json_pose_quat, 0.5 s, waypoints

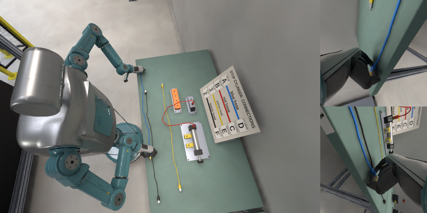R 342 -239 4, 1 -57 -82, 100 2 0, 1, tips 19 38 105, 18 64 107, 6 43 69. L 332 470 4, -1 57 -82, -100 -2 0, 2, tips 18 -35 106, 18 -59 107, 6 -44 63. Base. Camera 445 -296 1006, 1 38 -93, 99 -14 -4
{"right": {"position": [0.342, -0.239, 0.004], "rotation": [0.214, 0.667, 0.682, -0.210], "gripper": 0.001, "thumb": [0.019, 0.038, 0.105], "index": [0.018, 0.064, 0.107], "middle": [0.006, 0.043, 0.069]}, "left": {"position": [0.332, 0.470, 0.004], "rotation": [0.209, -0.681, 0.670, 0.211], "gripper": 0.002, "thumb": [0.018, -0.035, 0.106], "index": [0.018, -0.059, 0.107], "middle": [0.006, -0.044, 0.063]}, "base": [0.000, 0.000, 0.000]}

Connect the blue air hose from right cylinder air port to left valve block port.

{"right": {"position": [0.372, -0.242, 0.052], "rotation": [0.185, 0.717, 0.657, -0.142], "gripper": 0.000, "thumb": [0.018, 0.043, 0.102], "index": [0.019, 0.057, 0.103], "middle": [0.006, 0.044, 0.063]}, "left": {"position": [0.366, 0.436, 0.051], "rotation": [0.174, -0.724, 0.652, 0.143], "gripper": 0.000, "thumb": [0.017, -0.041, 0.103], "index": [0.019, -0.052, 0.103], "middle": [0.006, -0.045, 0.061]}}
